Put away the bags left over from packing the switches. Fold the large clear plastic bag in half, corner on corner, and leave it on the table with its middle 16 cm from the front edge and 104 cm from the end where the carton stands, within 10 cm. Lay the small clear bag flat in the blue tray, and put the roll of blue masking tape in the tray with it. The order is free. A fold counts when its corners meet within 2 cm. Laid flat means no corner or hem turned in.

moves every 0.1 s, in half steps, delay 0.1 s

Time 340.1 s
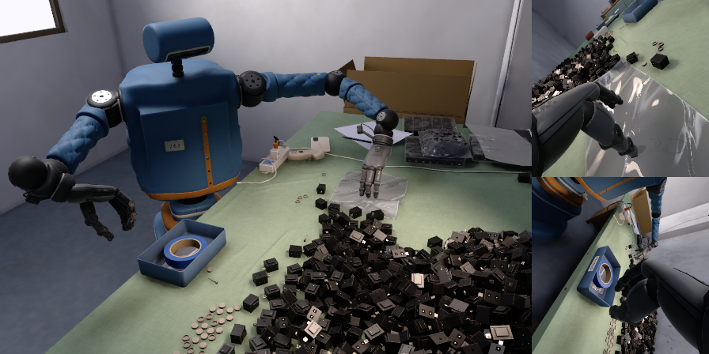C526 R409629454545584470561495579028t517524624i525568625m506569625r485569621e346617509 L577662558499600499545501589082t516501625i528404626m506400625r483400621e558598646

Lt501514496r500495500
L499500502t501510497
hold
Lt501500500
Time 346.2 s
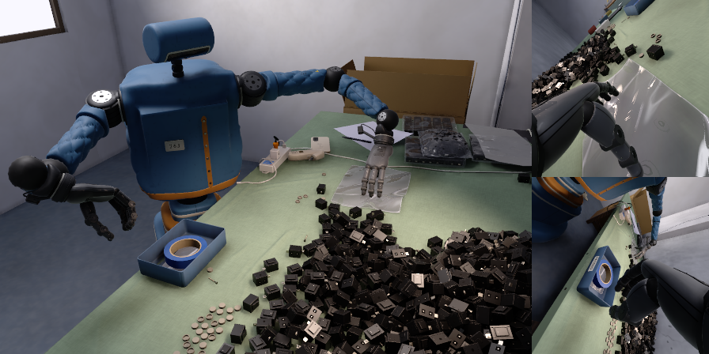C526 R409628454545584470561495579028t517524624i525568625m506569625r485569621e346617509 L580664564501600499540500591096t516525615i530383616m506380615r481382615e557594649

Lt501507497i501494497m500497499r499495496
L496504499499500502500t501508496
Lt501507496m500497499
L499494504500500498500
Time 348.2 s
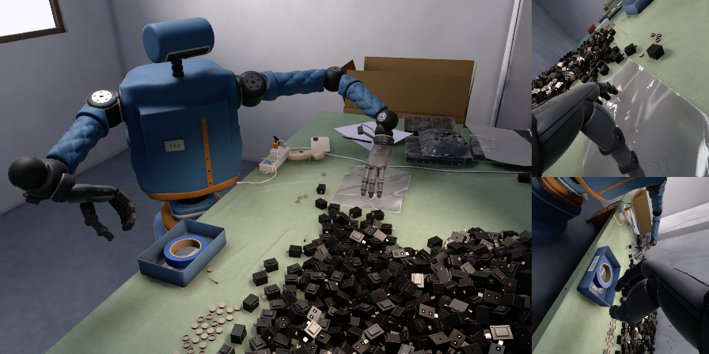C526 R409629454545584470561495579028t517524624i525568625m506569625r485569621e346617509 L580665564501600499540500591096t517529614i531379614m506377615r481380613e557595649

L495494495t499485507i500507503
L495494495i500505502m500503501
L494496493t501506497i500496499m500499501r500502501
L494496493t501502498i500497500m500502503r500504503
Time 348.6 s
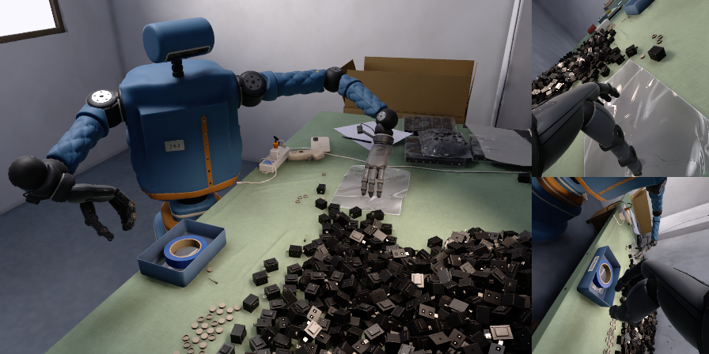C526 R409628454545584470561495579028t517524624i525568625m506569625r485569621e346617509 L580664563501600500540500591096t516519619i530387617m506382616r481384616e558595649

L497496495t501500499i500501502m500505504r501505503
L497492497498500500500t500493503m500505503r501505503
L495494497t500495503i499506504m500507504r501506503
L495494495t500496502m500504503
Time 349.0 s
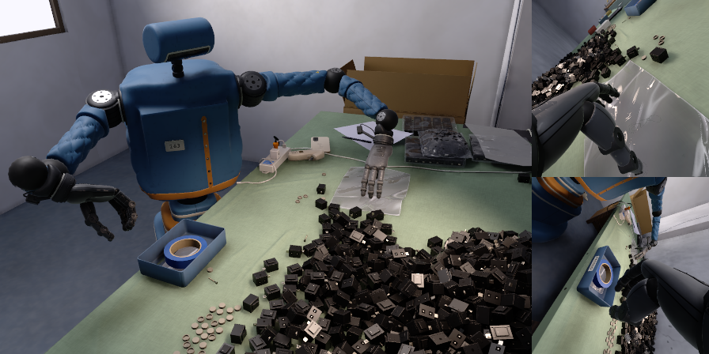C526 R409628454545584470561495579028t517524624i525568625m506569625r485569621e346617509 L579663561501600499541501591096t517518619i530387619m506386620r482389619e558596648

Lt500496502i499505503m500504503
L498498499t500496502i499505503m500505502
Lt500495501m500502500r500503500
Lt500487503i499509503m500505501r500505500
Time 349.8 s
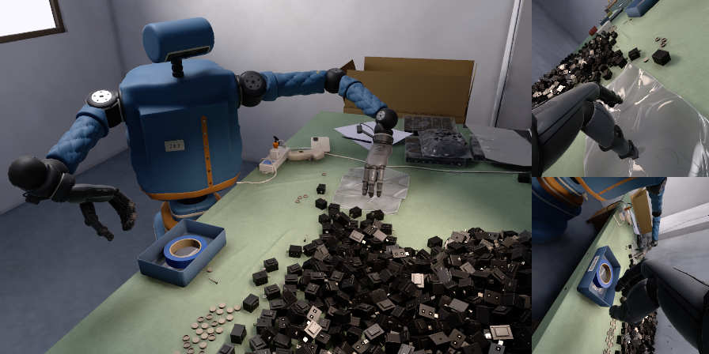C526 R409628454545584470561495579028t517524624i525568625m506569625r485569621e346617509 L579662560501600499540501591086t516502624i528402626m506397625r482398621e558596648

Lt501498501i500501500m500503500
Lt501502500i500498499
Lt500503499i501496498m500499499
Lt500504499i501495498m500498499
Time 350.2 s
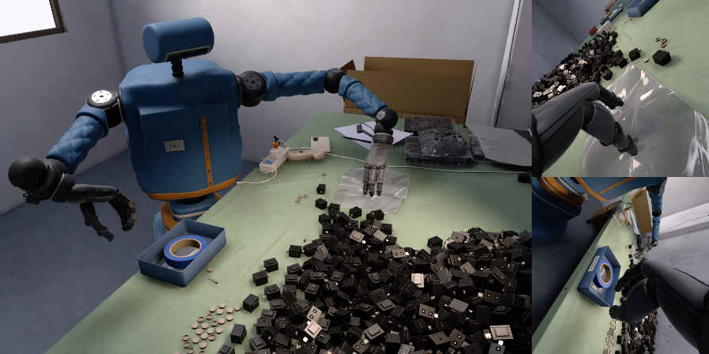C526 R409629454545584470561495579028t517524624i525568625m506569625r485569621e346617509 L579662560501600499540501591077t516499626i528408627m506402625r483405621e558596648

Lt500505499
Li501494498m500499500r500501500
Lt501503499
Li501494498
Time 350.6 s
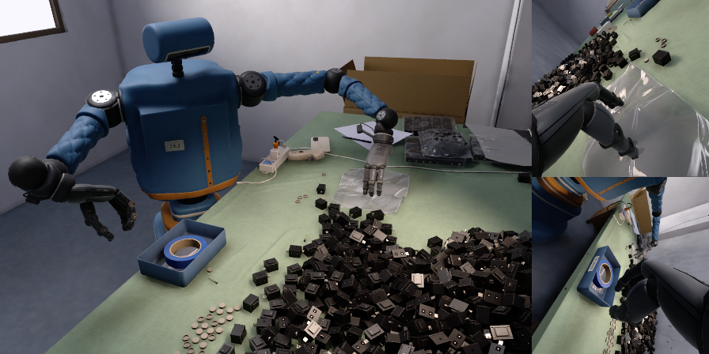C526 R409629454545584470561495579028t517524624i525568625m506569625r485569621e346617509 L579662560501600498541501591083t516503625i528407627m506400624r483405621e558596648

Lt500502500
L496504501t500502500i501493498m500499500r500499500
L496502499t500502500r500496500
L495502497t500502499i501492498m500499500r499494500
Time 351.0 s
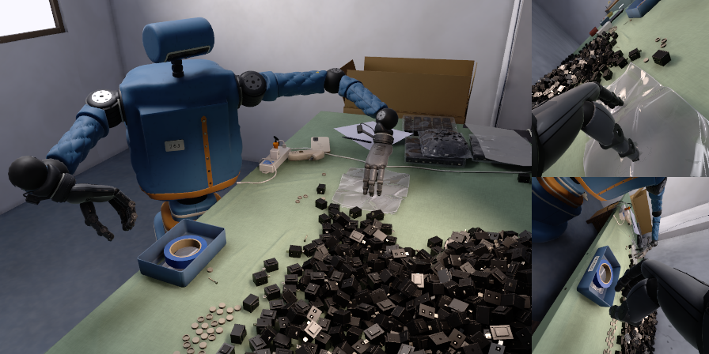C526 R409629454545584470561495579028t517524624i525568625m506569625r485569621e346617509 L579662560500600498540501591086t517506624i528406627m506400624r483405621e558596648

L495502497t500502499m500501500r500497500
L495500495t501500500r500501500
L495500495t500491502i500501500m500505500r500505500
L495498495t500483503i500507501m500507500
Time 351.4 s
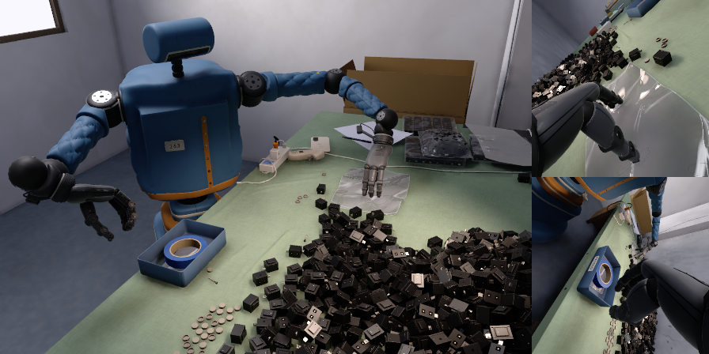C526 R409629454545584470561495579028t517524624i525568625m506569625r485569621e346617509 L578662559500600499540501591091t517508623i528401626m506400624r483401621e558596647

L495500495t500480503i500508501m500507500r500503500
L495500495t501484502i500506500r500502500
L495502497t501489500i500503499m500503500r500502500
hold
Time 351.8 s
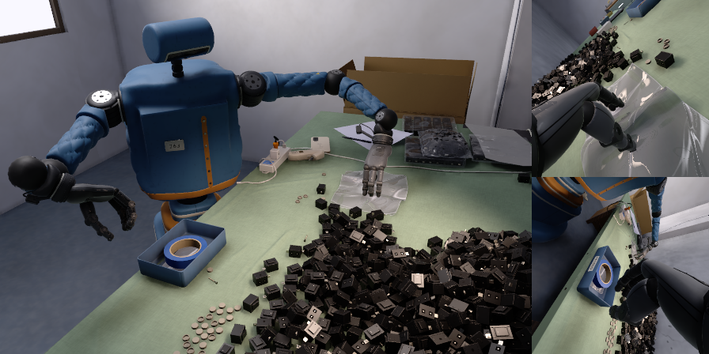C526 R409628454545584470561495579028t517524624i525568625m506569625r485569621e346617509 L577662558501600499540501591066t516492626i527412628m506407624r483406621e558597647

Lr500502500
Lt501494499i500502499m500502500r500503500
Lt500493499m500503500r500503500
Li500503499m500504500r500503500
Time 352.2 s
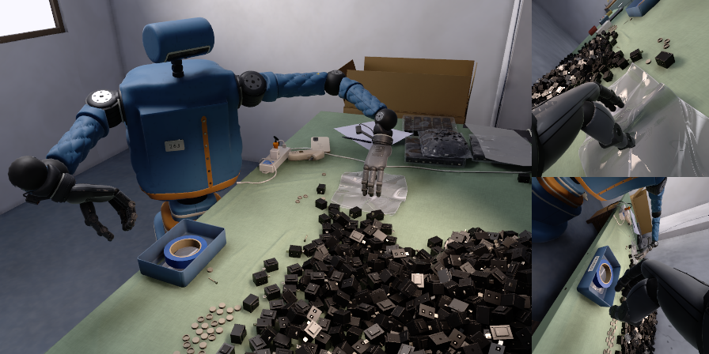C526 R409629454545584470561495579028t517524624i525568625m506569625r485569621e346617509 L577662558501600499540500591060t517488625i527414626m506410624r483409621e558597646

Lt500495499r500504500
Lt500499499i500501499m500503500r500505500
Li500501499m500503500r501506500
Li500502499m500505500r501507500
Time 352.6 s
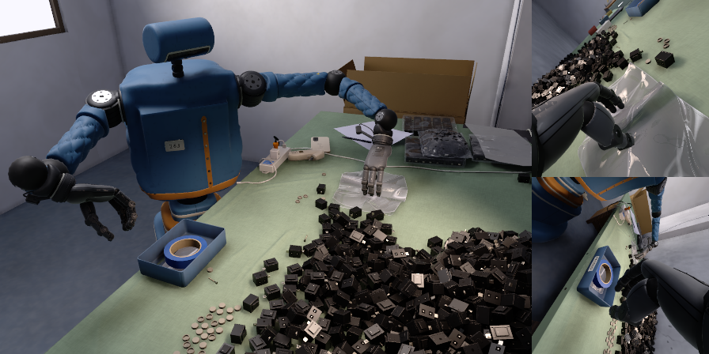C526 R409629454545584470561495579028t517524624i525568625m506569625r485569621e346617509 L577662558501600499540500591056t517487625i527416625m506413624r484413621e558597646

Lt500499499m500505500r501507500
Li500501500r500505500
Li500501500m500503500r500504500
L498500500r500503500
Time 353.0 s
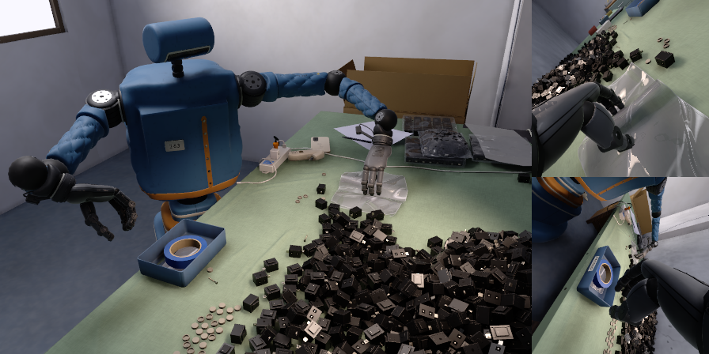C526 R409628454545584470561495579028t517524624i525568625m506569625r485569621e346617509 L577662557501600499541500591053t517488623i527418625m506419624r485422621e558597646

Li500501500m500502500r500503500
hold
Li500501500
L496500501t500501500i500499500m500499500r500498500
L496500499t501500500i500499500r500496500
L495500497t500505500i501494500m500492500r499489500
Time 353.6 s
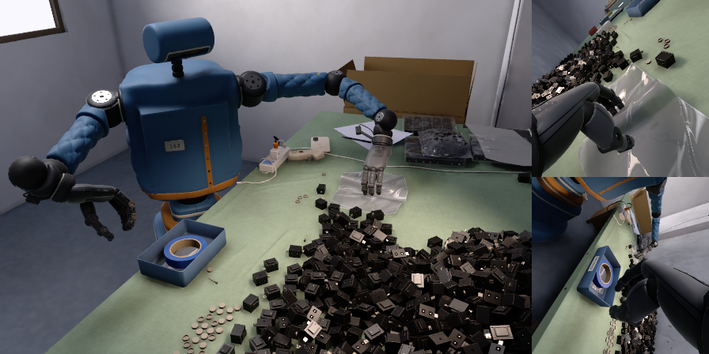C526 R409629454545584470561495579028t517524624i525568625m506569625r485569621e346617509 L577662557501600499540501591052t516488623i527419625m506420624r485424621e558597646

L495500495t501500500i500499500m500497500r499494500
L495500495498500500500t500502500i500498500m500496500r500496500
L495500495t500497500i500502500m500501500r500502500
L495500495t500493500i500503500r501506500
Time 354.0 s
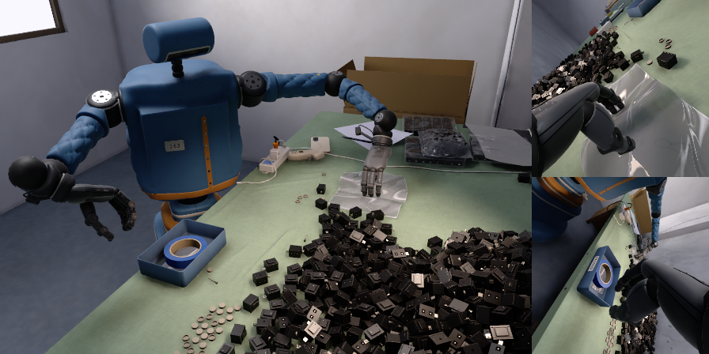C526 R409628454545584470561495579028t517524624i525568625m506569625r485569621e346617509 L577662556501600498540501591060t517493623i527416625m506416624r484417621e558598646

L495500495t501484499i499507500m500504500
L495500495t501478498i499510499m500505499
L495500495499500502500t502479497i499509499m500506499r500502500
L494500493t501483497i499509499m500507499r500505500
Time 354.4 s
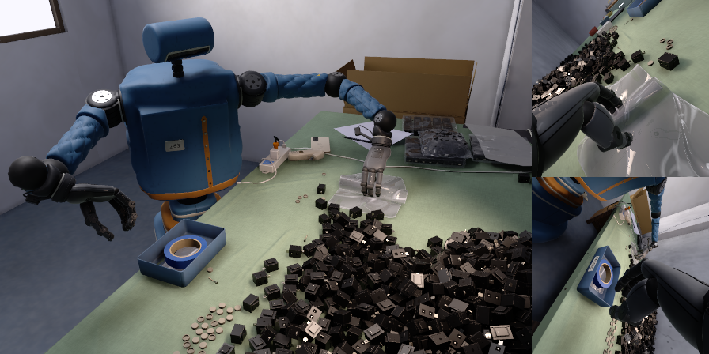C526 R409629454545584470561495579028t517524624i525568625m506569625r485569621e346617509 L576662555501600498540501591039t517478623i526425624m506421624r485422621e558599645

L495498495t501489498i499508499m500507500r501507500
L497498497t500493499i499507499m500507500r501507500
L497498497m500506500r501506500
Lt500501501i500502500r501506500
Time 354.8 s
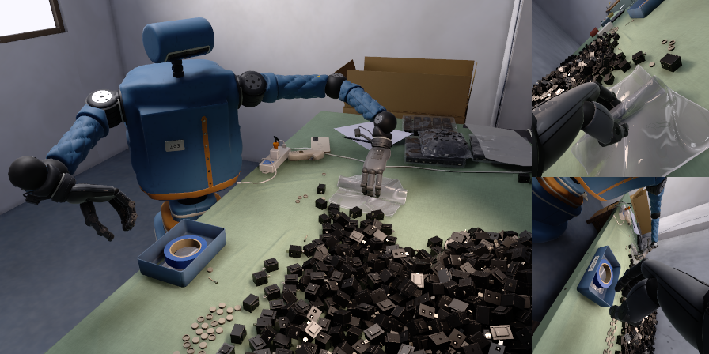C526 R409628454545584470561495579028t517524624i525568625m506569625r485569621e346617509 L575662553500600498540502591015t518464620i525434623m506429623r485430621e559600644

Lt500504502i500500501
Lt499505502i500499501m500501501r500504500
Lt499505502
Li500499501r500503500
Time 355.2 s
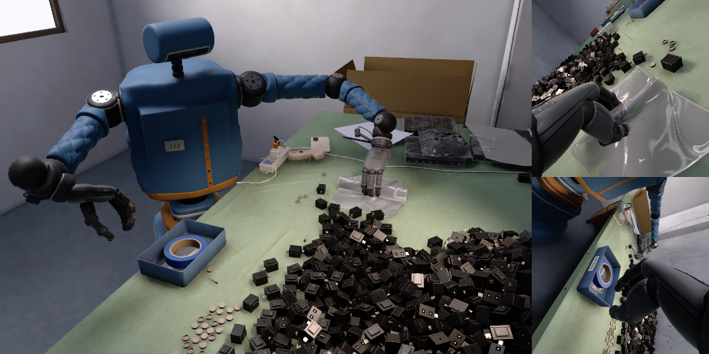C526 R409628454545584470561495579028t517524624i525568625m506569625r485569621e346617509 L575662553500600498540502591016t518466622i525435624m506432624r486435621e559600644

Lt499504501m500501500
Lr500502500
Lm500501500
L499498502t500504501i500499500r500499500
L498496500m500499500r500496500
Lt500505501m500501500
L498496500t499505501
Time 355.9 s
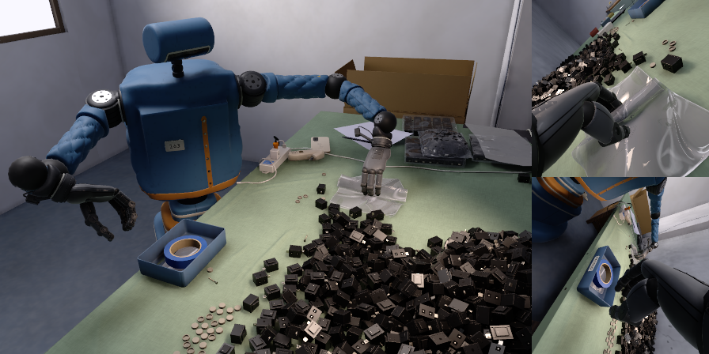C526 R409629454545584470561495579028t517524624i525568625m506569625r485569621e346617509 L575662553499600498540502591020t517470623i525434624m506433624r486435621e559600644

Lt499500501i500501500r500504500
L499496502t500497500i500503500m500504500r501506500
Lt500495500r501506500
Lt500495500i500504500m500504500r501506500
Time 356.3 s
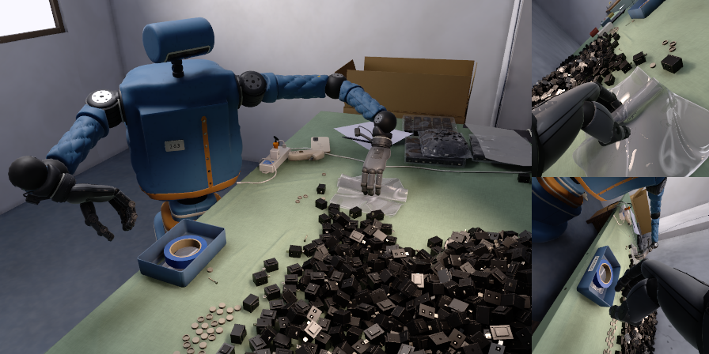C526 R409629454545584470561495579028t517524624i525568625m506569625r485569621e346617509 L575662553500600498540502591016t517469623i525436624m506437624r486440621e559600644

Lt500496500i500504500m500504500r501506500
Lt500496500i500504500m500504500r501506499
Lt500495500i500504500m500504500r501506499
Lt500495500i500504500m500504500r501506500
